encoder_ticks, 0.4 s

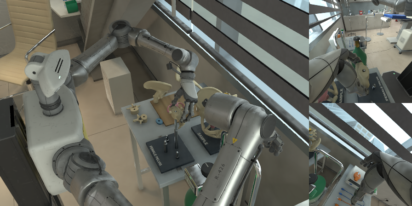R joints 60 92 -18 98 -90 93 -156, 531 -418 464, 0 0 -100, 100 0 0, 104, tips 9 -10 133, 25 112 135, 7 113 135, -11 113 131. L joints 88 54 -78 101 138 -63 -21, 532 60 232, -50 -1 -87, -10 99 4, 83, tips 11 -3 134, 26 -102 136, 7 -101 136, -11 -46 60. Torso joints 671. Base. Camera 120 -849 1117, 25 73 -64, 93 -37 -7
2727,3096,1848,3158,1024,3108,268,104,9,-10,133,25,112,135,7,113,135,-11,113,131,3053,2666,1162,3195,3617,1330,1809,83,11,-3,134,26,-102,136,7,-101,136,-11,-46,60,671,0,0,2048

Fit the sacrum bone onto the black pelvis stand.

2729,3096,1847,3158,1024,3109,268,104,9,-10,133,25,112,135,7,113,135,-11,113,131,3017,2646,1125,3192,3590,1374,1775,68,10,-26,133,25,-90,136,6,-90,135,-11,-46,60,670,0,0,2048
